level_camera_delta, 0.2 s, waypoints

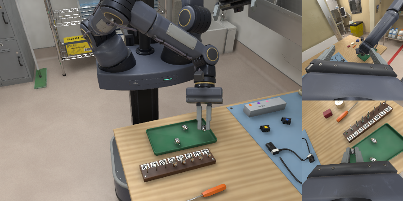R 152 567 623, -6 74 -67, -96 15 25, 15. L 265 293 874, -31 20 -93, -87 34 36, 110. Camera 625, -1 60 80, 100 2 0

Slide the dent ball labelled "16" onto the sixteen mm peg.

R489488489513510490495 L500500500500500500500
